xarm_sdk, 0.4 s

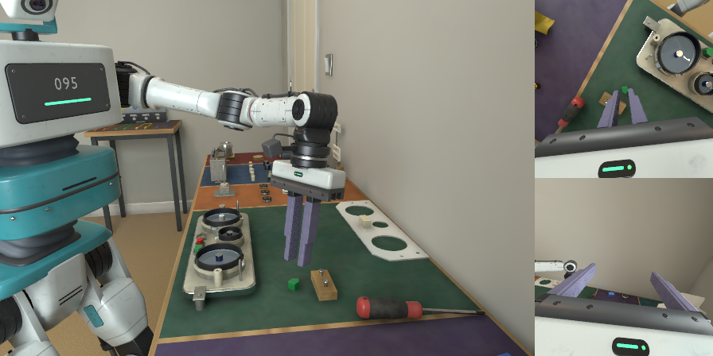R 427 -273 496, 91 41 -7, 42 -90 11, 128. L 566 62 66, -7 -16 -98, -92 40 0, 21. Base. Camera 737 -504 395, -35 89 -29, 93 36 -3
right.set_servo_cartesian([427.4, -272.7, 496.2, 122.3, -82.5, 82.4])
right.set_gripper_position(850)
left.set_servo_cartesian([566.0, 61.6, 65.7, 179.8, -10.1, -113.6])
left.set_gripper_position(139)
base.move(0.0, 0.0, 0.0)

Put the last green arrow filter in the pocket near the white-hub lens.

right.set_servo_cartesian([427.5, -272.6, 496.2, 122.3, -82.5, 82.4])
left.set_servo_cartesian([562.8, 59.9, 31.2, 179.8, -10.1, -112.8])
left.set_gripper_position(186)
base.move(-0.1, 0.0, 0.0)
